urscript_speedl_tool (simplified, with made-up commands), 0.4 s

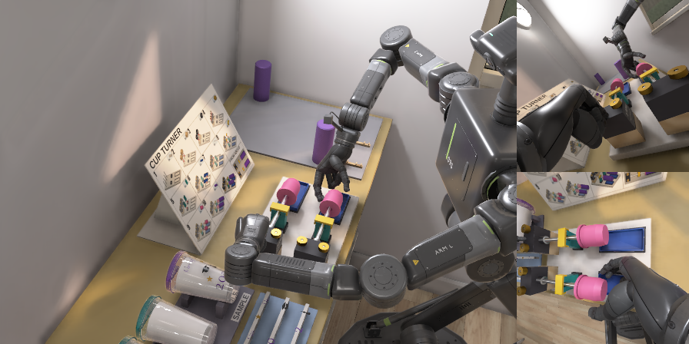R 272 1133 1314, 15 47 -87, -67 70 26, 72, tips 15 3 124, 24 91 126, 6 90 125, -10 40 66, -21 40 59. L 70 1113 1106, 13 83 54, -13 55 -82, 0, tips 21 -44 80, 17 -51 125, 6 -43 75, -10 -40 67, -22 -39 60. Base. Camera 2029, 3 63 77, 100 -6 0

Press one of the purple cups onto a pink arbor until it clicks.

right: speedl(in_tool([0.016, 0.043, -0.148, -0.33, -0.50, -0.02]), a=5)
right: rq_move(58)
right: set_thumb([0.000, 0.000, 0.000])
right: set_index([0.000, 0.000, 0.000])
right: set_middle([0.000, 0.000, 0.000])
right: set_ring([0.000, 0.000, 0.000])
right: set_little([0.000, 0.000, 0.000])
left: speedl(in_tool([0.001, -0.001, 0.000, 0.00, 0.00, 0.00]), a=5)
left: rq_move(255)
left: set_thumb([0.000, 0.000, 0.000])
left: set_index([0.000, 0.000, 0.000])
left: set_middle([0.000, 0.000, 0.000])
left: set_ring([0.000, 0.000, 0.000])
left: set_little([0.000, 0.000, 0.000])
set_base([0.000, 0.000, 0.000])
